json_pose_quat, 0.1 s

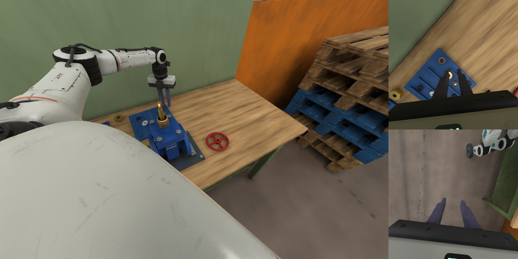R 383 -588 1126, 0 0 -100, 40 92 0, 45. L 492 568 859, -1 1 -100, 54 -84 -1, 26. Base. Head 40 49. Camera 132 50 1329, 50 43 -75, 64 -76 0
{"right": {"position": [0.383, -0.588, 1.126], "rotation": [0.001, 0.205, 0.979, 0.001], "gripper": 0.045}, "left": {"position": [0.492, 0.568, 0.859], "rotation": [0.005, -0.960, -0.282, 0.002], "gripper": 0.026}, "base": [0.000, 0.000, 0.000], "head": [0.700, 0.851]}

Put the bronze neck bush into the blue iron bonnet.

{"right": {"position": [0.382, -0.588, 1.128], "rotation": [0.002, 0.205, 0.979, 0.000]}, "left": {"position": [0.491, 0.568, 0.860], "rotation": [0.004, -0.959, -0.282, 0.000]}, "base": [-0.002, 0.000, 0.002]}
